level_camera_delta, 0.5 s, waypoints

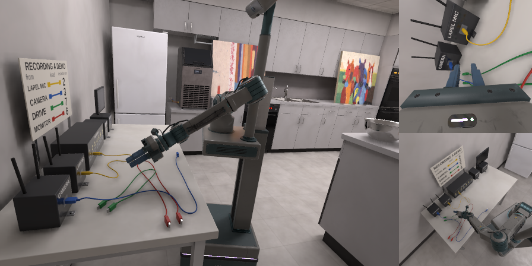R -239 364 729, -79 47 -40, 20 81 56, 24. Base. Camera 470, 2 29 96, 100 -8 0

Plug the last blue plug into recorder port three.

R563501600539546483500 B500500500
